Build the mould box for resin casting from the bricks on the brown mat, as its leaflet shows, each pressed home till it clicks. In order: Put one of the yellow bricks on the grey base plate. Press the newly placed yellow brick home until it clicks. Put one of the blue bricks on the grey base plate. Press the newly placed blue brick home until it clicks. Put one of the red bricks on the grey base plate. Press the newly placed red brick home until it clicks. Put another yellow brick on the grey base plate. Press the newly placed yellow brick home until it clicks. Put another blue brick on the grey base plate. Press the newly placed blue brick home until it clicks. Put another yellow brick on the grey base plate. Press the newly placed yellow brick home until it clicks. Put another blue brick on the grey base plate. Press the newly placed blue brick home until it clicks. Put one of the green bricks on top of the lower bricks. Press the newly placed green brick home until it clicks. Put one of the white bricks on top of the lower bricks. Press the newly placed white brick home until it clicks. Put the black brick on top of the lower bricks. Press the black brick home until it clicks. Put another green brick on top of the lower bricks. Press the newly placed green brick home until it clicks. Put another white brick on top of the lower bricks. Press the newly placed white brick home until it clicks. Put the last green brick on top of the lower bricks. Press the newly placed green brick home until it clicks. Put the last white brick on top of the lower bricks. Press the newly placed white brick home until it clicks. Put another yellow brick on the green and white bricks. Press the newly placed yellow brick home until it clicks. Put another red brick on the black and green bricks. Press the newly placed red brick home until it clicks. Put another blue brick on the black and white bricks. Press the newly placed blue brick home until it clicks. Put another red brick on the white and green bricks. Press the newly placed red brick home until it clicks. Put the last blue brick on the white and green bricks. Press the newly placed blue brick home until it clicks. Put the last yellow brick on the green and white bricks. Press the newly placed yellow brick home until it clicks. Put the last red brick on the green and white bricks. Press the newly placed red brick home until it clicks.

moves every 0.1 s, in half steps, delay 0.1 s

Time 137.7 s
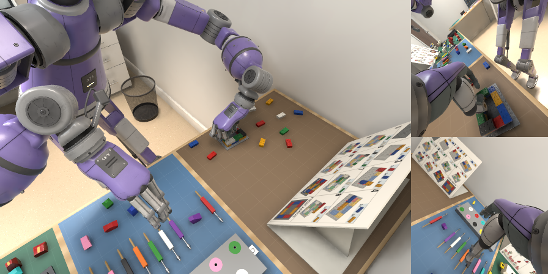C548 R464608308500600500586500449096t515488623i521606624m504606625r487607622e383587282 L509657390501600498584500554010t518471607i518437609m507455564r490458556e503599467

Lt500499500m499500506r500502506
L500500500500492500500t500497500i500503500m499501507r500501506
L500502502500456500500t500498499i500501499r500500504e489486538
L501502504500416500500t500496498i500504498m500501501r500499501
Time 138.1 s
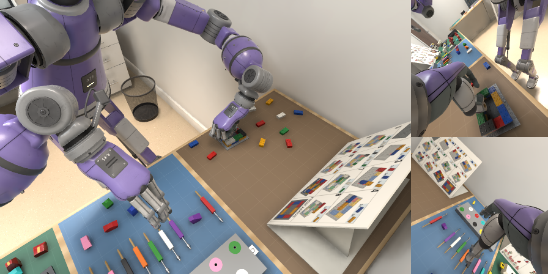C548 R464608308500600500586500449096t515488623i521606624m504606625r487607622e383587282 L509657390501600498583500556009t517470607i518436608m506456571r490460563e503599467

L501500506500394502500t500498500i500501500m500500501r500500501
L501500504500392502500t500499500i500502500m500499500r500499500
L500500502499394502500t501498499i501504499m500499498r500500498e456500558
L498500500498398500500t500500501i500500501m500500501r500500501e441536543
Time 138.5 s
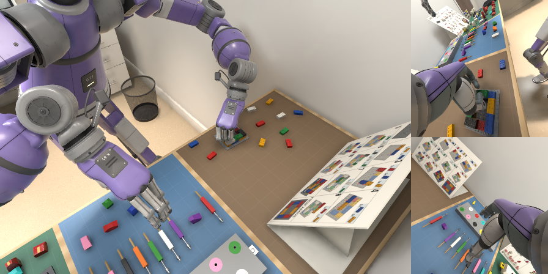C548 R464608308500600500586500449096t515488623i521606624m504606625r487607622e383587282 L510658391501600501522499597004t517467606i518439607m506457573r490459566e495595484

L499500502498398500500t500499500i500501500m500500501r500501500e421572523
L503498503500392500500t500501501i500499501m500500502r500500502e416588502
L505498505500418500500t500499499i500502499r500500499
L505498503500460498500t500500501i500501500r500500501
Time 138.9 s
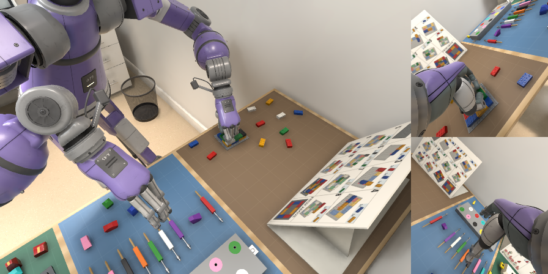C548 R464608308500600500586500449096t515488623i521606624m504606625r487607622e383587282 L509658391499600500459499591003t518466606i518439607m506457574r490460566e483606486

hold
Lt500500501i500500501
hold
hold
L500508500
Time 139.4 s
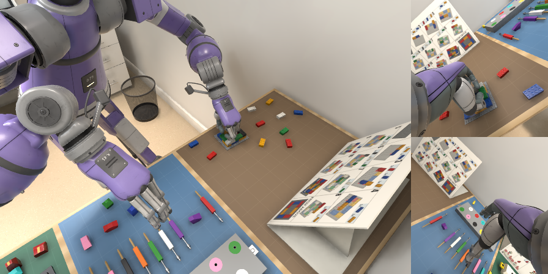C548 R464608308500600500586500449096t515488623i521606624m504606625r487607622e383587282 L510657392500600500444500583003t518466607i518440608m506457574r490460566e479610485

L500516500
L498526500
L496532501
L497534503t500501500
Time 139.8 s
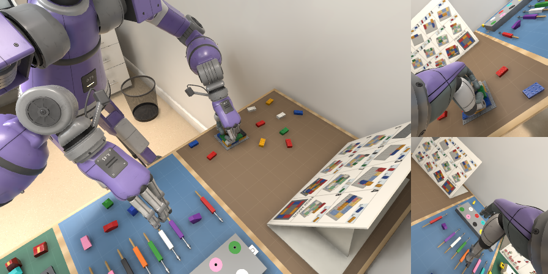C548 R464608308500600500586500449096t515488623i521606624m504606625r487607622e383587282 L510659391501600499444501583002t518465606i519441607m506456574r490460566e478611485

L497534505i499498502
L495534505t500502502
L495532505i499496503
Lt500500502i499499502m500500499r500500499
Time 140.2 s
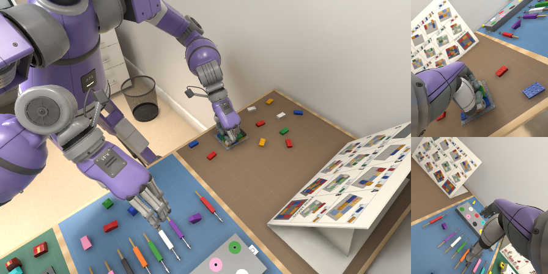C548 R464608308500600500586500449096t515488623i521606624m504606625r487607622e383587282 L510660391501600498444502583001t518465603i519441604m506456574r490460566e478611485

Lt501498502i500501502m500500497r500500497
Lt500496501i500503501
Lm500500497r500500497
L497522505i500502502m500500497r500500497
L497512503t501500502m500500497r500500497
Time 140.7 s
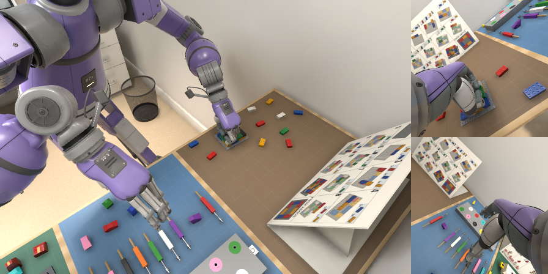C548 R464608308500600500586500449096t515488623i521606624m504606625r487607622e383587282 L510661391501600498444502583000t518461602i519442603m506456571r490460563e478611485

L499506502
L498502500i500501502m500500497r500500497
L498502500t500501501i500500502m500500497
L500502500t500502501m500500497r500499498
